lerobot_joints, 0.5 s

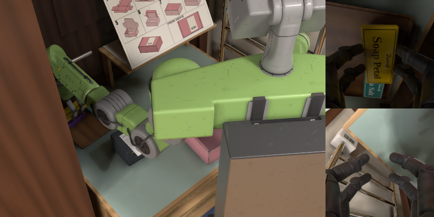R joints -1 -34 84 79 53 -139 -36, 488 -190 136, 34 0 -94, 0 100 0, 30, tips 18 -23 146, 18 23 146, -18 22 146, -18 -22 146. L joints 43 33 42 29 50 -130 -127, 507 576 59, 4 -4 -100, 66 75 0, 46, tips 18 30 146, 18 -32 146, -18 -31 146, -18 31 146. Torso joints 644. Base. Camera -604 252 1140, 71 -2 -71, -6 -100 -4
{"right_j1.pos": -1.1, "right_j2.pos": -33.7, "right_j3.pos": 83.6, "right_j4.pos": 78.9, "right_j5.pos": 53.0, "right_j6.pos": -139.2, "right_j7.pos": -36.0, "right_grip.pos": 24, "right_thumb_x.pos": 18.2, "right_thumb_y.pos": -23.0, "right_thumb_z.pos": 146.5, "right_index_x.pos": 18.4, "right_index_y.pos": 22.7, "right_index_z.pos": 146.5, "right_middle_x.pos": -18.4, "right_middle_y.pos": 22.4, "right_middle_z.pos": 146.2, "right_ring_x.pos": -18.4, "right_ring_y.pos": -22.4, "right_ring_z.pos": 146.3, "left_j1.pos": 42.9, "left_j2.pos": 32.5, "left_j3.pos": 41.6, "left_j4.pos": 29.3, "left_j5.pos": 49.8, "left_j6.pos": -129.6, "left_j7.pos": -127.1, "left_grip.pos": 36, "left_thumb_x.pos": 18.4, "left_thumb_y.pos": 30.1, "left_thumb_z.pos": 146.2, "left_index_x.pos": 18.4, "left_index_y.pos": -31.6, "left_index_z.pos": 146.3, "left_middle_x.pos": -18.4, "left_middle_y.pos": -31.1, "left_middle_z.pos": 146.2, "left_ring_x.pos": -18.4, "left_ring_y.pos": 30.7, "left_ring_z.pos": 146.2, "t1.pos": 643.7, "forward.pos": 0.0, "left.pos": 0.0, "turn_left.pos": 0.0}

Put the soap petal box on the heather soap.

{"right_j1.pos": -1.1, "right_j2.pos": -33.7, "right_j3.pos": 83.6, "right_j4.pos": 78.8, "right_j5.pos": 53.0, "right_j6.pos": -139.2, "right_j7.pos": -35.9, "right_grip.pos": 24, "right_thumb_x.pos": 18.2, "right_thumb_y.pos": -23.9, "right_thumb_z.pos": 146.7, "right_index_x.pos": 18.4, "right_index_y.pos": 23.1, "right_index_z.pos": 146.6, "right_middle_x.pos": -18.4, "right_middle_y.pos": 22.7, "right_middle_z.pos": 146.3, "right_ring_x.pos": -18.4, "right_ring_y.pos": -22.7, "right_ring_z.pos": 146.4, "left_j1.pos": 42.9, "left_j2.pos": 32.0, "left_j3.pos": 39.1, "left_j4.pos": 30.7, "left_j5.pos": 47.7, "left_j6.pos": -126.3, "left_j7.pos": -129.2, "left_grip.pos": 24, "left_thumb_x.pos": 18.4, "left_thumb_y.pos": 18.2, "left_thumb_z.pos": 143.5, "left_index_x.pos": 18.4, "left_index_y.pos": -13.5, "left_index_z.pos": 142.1, "left_middle_x.pos": -18.4, "left_middle_y.pos": -13.7, "left_middle_z.pos": 142.1, "left_ring_x.pos": -18.4, "left_ring_y.pos": 13.3, "left_ring_z.pos": 142.0, "t1.pos": 643.8, "forward.pos": 0.0, "left.pos": 0.0, "turn_left.pos": 0.0}
